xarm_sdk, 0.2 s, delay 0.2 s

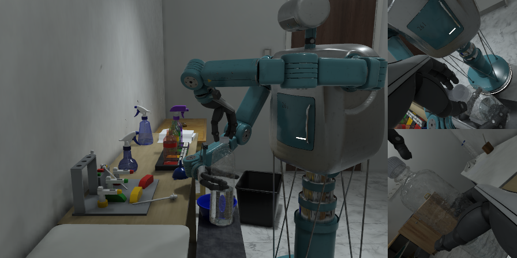R 467 81 841, -56 83 0, 83 56 0, 66, tips 12 4 126, 21 93 127, 4 78 125. L 476 59 980, 0 0 -100, 95 31 0, 37, tips 15 -19 124, 25 -72 125, 6 -70 125. Base. Camera 995 956 1225, -41 -89 -21, -90 43 -2
right.set_servo_cartesian([467.2, 81.1, 840.6, -107.6, -89.9, 51.7])
right.set_gripper_position(585)
right.move_thumb(12.0, 4.4, 126.2)
right.move_index(20.5, 92.6, 127.4)
right.move_middle(3.7, 78.4, 125.3)
left.set_servo_cartesian([475.5, 59.2, 979.8, -179.9, 0.2, 108.3])
left.set_gripper_position(329)
left.move_thumb(14.9, -18.9, 124.4)
left.move_index(24.7, -72.2, 125.0)
left.move_middle(6.4, -70.0, 125.1)
base.move(0.0, 0.0, 0.0)

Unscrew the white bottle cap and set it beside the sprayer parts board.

right.set_servo_cartesian([467.3, 81.3, 841.9, -191.1, -89.8, 135.2])
right.set_gripper_position(451)
right.move_thumb(15.3, 18.3, 127.2)
right.move_index(21.3, 87.4, 128.5)
right.move_middle(4.4, 68.6, 122.3)
left.set_servo_cartesian([480.2, 62.1, 982.0, -179.9, 0.1, 108.3])
left.set_gripper_position(240)
left.move_thumb(14.9, -28.0, 124.7)
left.move_index(24.1, -66.4, 125.4)
left.move_middle(6.4, -66.7, 124.9)
base.move(0.0, 0.1, 0.0)
